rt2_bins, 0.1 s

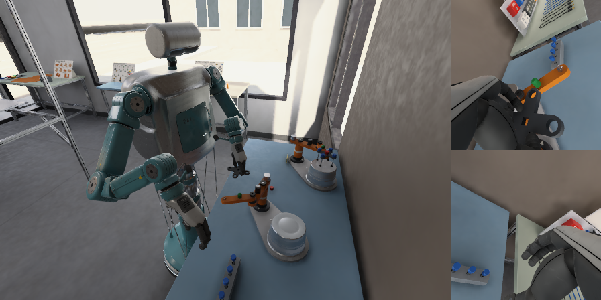R 450 -394 315, 0 0 -100, 98 -21 0, 59, tips 15 10 124, 21 84 125, 4 84 126. L 348 15 232, 0 0 -100, -81 58 0, 23, tips 16 -20 107, 17 -73 107, 6 -45 63. Base. Camera 761 -677 852, -49 70 -53, 83 56 -3

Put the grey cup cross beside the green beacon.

0 128 128 128 128 128 128 98 128 128 128 128 128 128 128 128 128 130 109 126 127 128 120 234 128 128 128 128 128 128 128 128 128 128 128 128
